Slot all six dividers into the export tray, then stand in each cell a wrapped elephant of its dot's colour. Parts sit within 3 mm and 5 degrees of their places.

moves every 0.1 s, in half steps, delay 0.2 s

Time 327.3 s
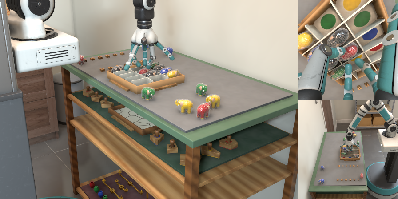C523 R498610616500600500442500581032t500476647i611464631m514520647r486520647l387464629e451466577

R527490516500578500500t500491500m505508500r494508500
R531496520501590502500t500490500m506509500r493509500
R534498521501596502500t500492500m505507500r495507500
R536498519500598500500
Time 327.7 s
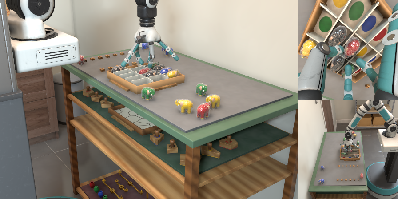C523 R500609618500600500468500595040t500471647i612464630m516522647r484522647l387464629e452467578

R534498521500596500500
R533498519500594500500
R527504516500580500500
R521508511502562499500
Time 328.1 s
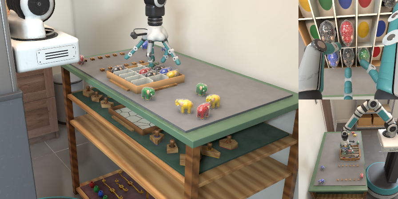C523 R509609624500600500547500588059t500462647i612464630m522530647r478530647l387464629e456471580

R512504505502534499500
R503500500500512500500
hold
hold
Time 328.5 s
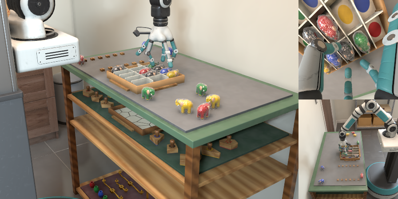C523 R514610627500600500581500559059t500462647i612464630m522531647r478531647l387464629e459474582

R500508497502498499500
R499516496
R499516496
R499510498
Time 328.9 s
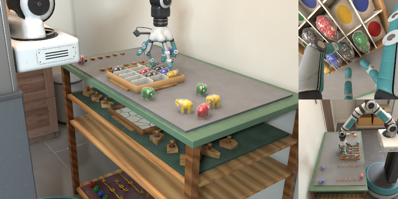C523 R514611627500600500582500557059t500462647i612464630m522531647r478531647l387464629e459474583

R500506500
R503502500
R504498499
R503496500
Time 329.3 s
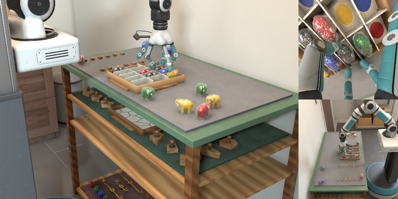C523 R514614627500600500582500557059t500462647i612464630m522531647r478531647l387464629e460476584

R503498500
R502498499
R499494496
R496488495
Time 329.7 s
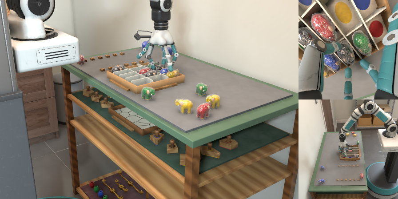C523 R514614628500600500582500557060t500462647i612464630m522531647r478531647l387464629e461476584

R497482497
R499478498
R500484497
hold
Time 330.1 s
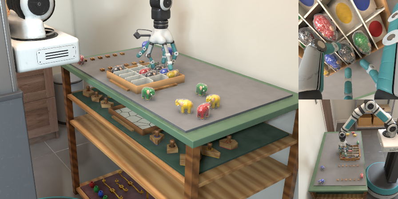C523 R514612627500600500582499557060t500462647i612464630m522531647r478531647l387464629e460475583

hold
hold
R474488510t500505500i501500499m498496500r502497500
R445478525500502500500t500506500m497495500r503496500
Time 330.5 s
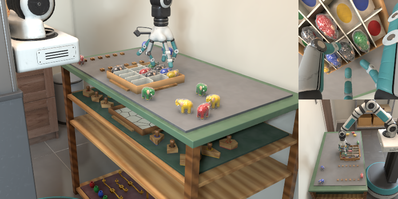C523 R514610627500600500582500557060t500462647i612464630m522531647r478531647l387464629e459474583

R418482537500504500500t500506500m497495500r503496500
R402492546t500505500m496495500r503496500
R395498550500502500500t500502499i502499498m499499499r501499499
R395498550501504502500t500505498i501499499m497496498r503497499l502500501
